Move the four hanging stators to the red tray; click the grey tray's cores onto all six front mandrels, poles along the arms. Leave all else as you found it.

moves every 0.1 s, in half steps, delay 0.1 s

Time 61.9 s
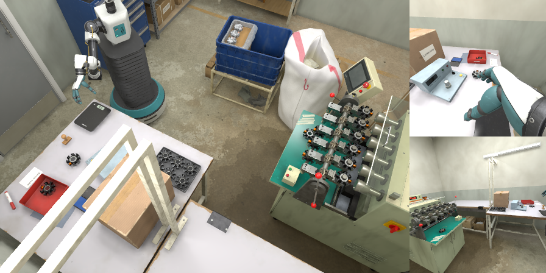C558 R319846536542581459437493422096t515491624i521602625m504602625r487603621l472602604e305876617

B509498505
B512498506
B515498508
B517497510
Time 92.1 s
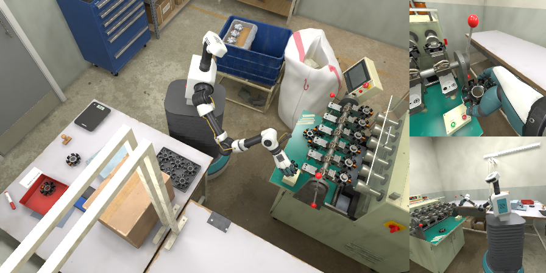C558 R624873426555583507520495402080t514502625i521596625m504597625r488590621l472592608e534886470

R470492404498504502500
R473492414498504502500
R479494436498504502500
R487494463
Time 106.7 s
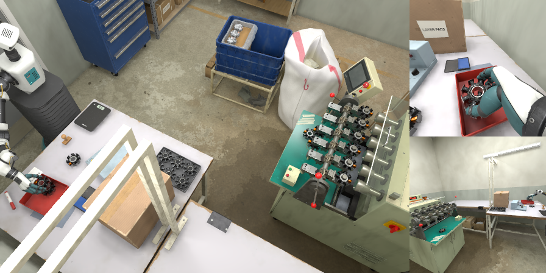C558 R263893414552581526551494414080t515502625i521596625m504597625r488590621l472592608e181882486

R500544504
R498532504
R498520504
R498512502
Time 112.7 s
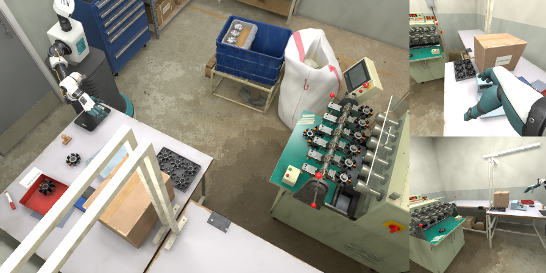C558 R360836514556581520542493409096t516491624i521602625m504603625r488603622l473600605e292864565

B516564514
B516561513
B515555512
B513550510
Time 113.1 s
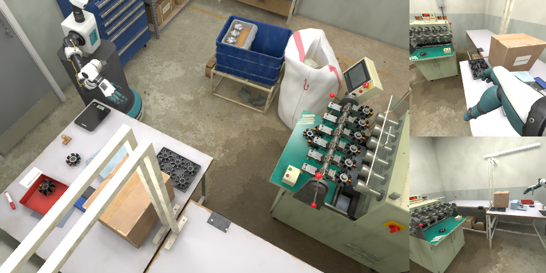C558 R382835541555581522545493411096t516491624i521602625m504603625r488603622l473600605e312864587

B511545509
B510539508
B508532507
B507526506
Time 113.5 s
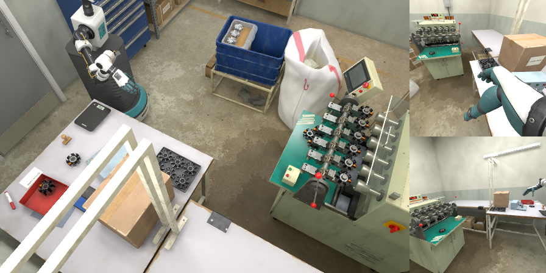C558 R396836558554581523548493412096t516491624i521602625m504603625r488603622l473600605e324864602

B505518504
B503511502
hold
B502499501
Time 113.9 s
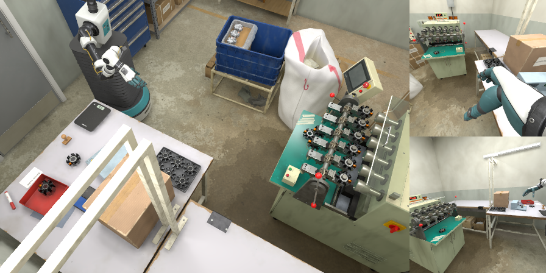C558 R402836565554581524548493413096t516491624i521602625m504603625r488603622l473600605e328864607

B504497502
B507495502
B510494503
B514492504
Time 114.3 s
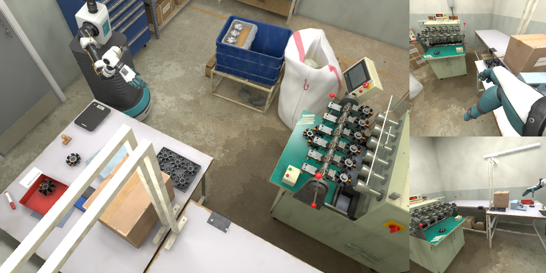C558 R404836564554581524549493413096t516491624i521602625m504603625r488603622l473600605e331864605

B517491506
B520488507
B522487507
B524485508
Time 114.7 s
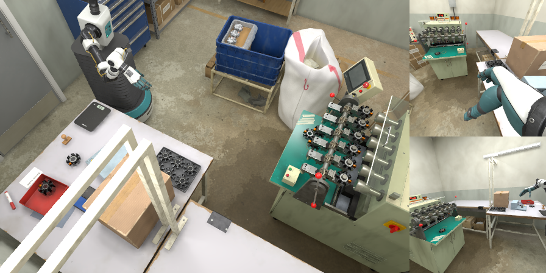C558 R412836560554581525550493414096t516491624i521602625m504603625r488603622l473600605e339864599

B527484509
B530482510
B533481510
B534480511
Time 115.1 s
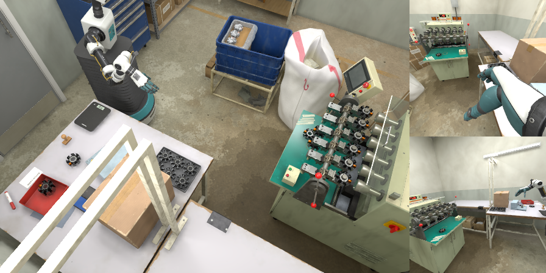C558 R425836553553581526553493415096t516491624i521602625m504603625r488603622l473600605e352864590

B536479512
B539477513
B542475514
B544474515
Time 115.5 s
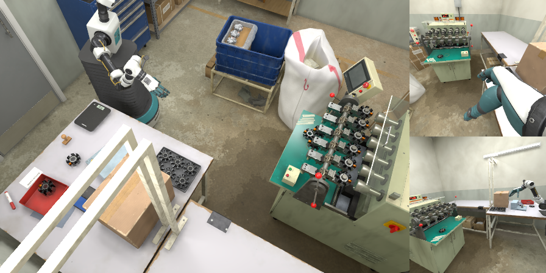C558 R443835545552581528555493417096t516491624i521602625m504603625r488603622l473600605e369864579

B544474515
B546473515
B548472516
B549471516
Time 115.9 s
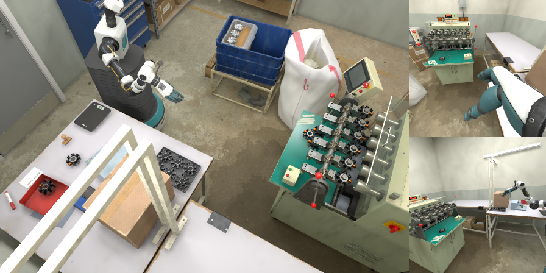C558 R465836535551581530559493420096t516491624i521602625m504603625r488603622l473600605e390864566

B551471517
B552470517
B553470517
B553469517
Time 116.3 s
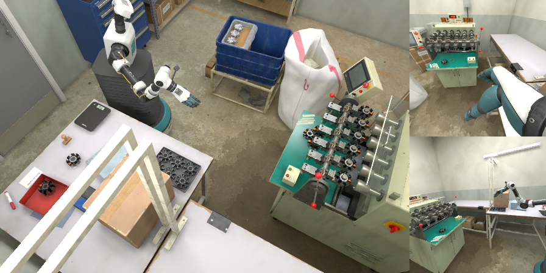C558 R491836526549581533563493423096t516491624i521602625m504603625r488603622l473600605e414864553

B554468518
B555468519
B555468518
B555468518
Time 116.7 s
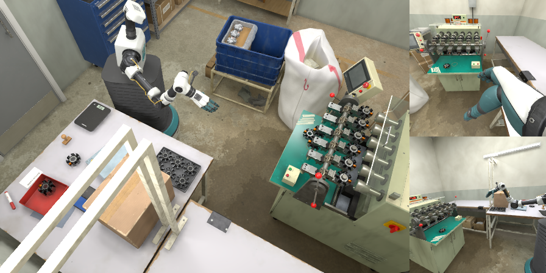C558 R518836517547581535567493426096t516491624i521602625m504603625r488603622l473600605e440864540

B556467518
B556468519
B556468518
B554468518
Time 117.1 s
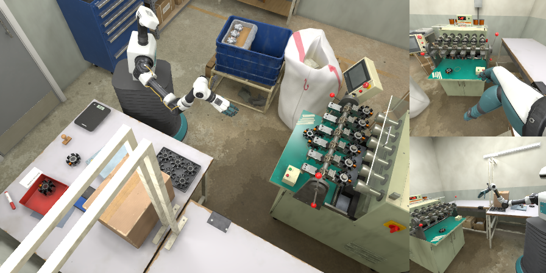C558 R546836510546581538571493430096t516491624i521602625m504603625r488603622l473600605e467864529

B553468518
B552469518
B553470517
B552470517
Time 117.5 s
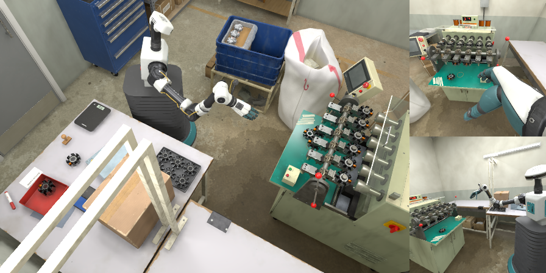C558 R573835504544581540574493433096t516491624i521602625m504603625r488603622l473600605e494864519

B550471516
B548472516
B547473516
B545473515
